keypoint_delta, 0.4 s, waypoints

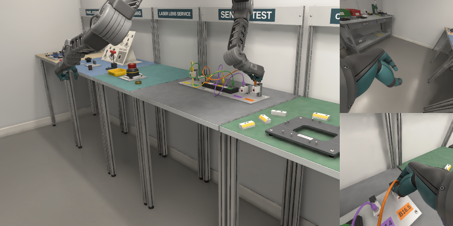R 413 437 1651, 14 81 57, 97 -1 -22, 0, tips 19 41 122, 17 51 124, 7 45 63, -10 42 57. L -468 333 1478, 12 79 60, 99 -4 -15, 15, tips 15 -26 124, 15 -68 125, 7 -44 75, -10 -40 66. Base. Camera 539, -2 34 94, 100 6 0

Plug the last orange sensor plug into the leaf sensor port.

R498496496482500503518500495t496483502i498519502m500499508r500498509 L500500499504499499495500500t500500500i500500500m500500500r500500500 B500500500
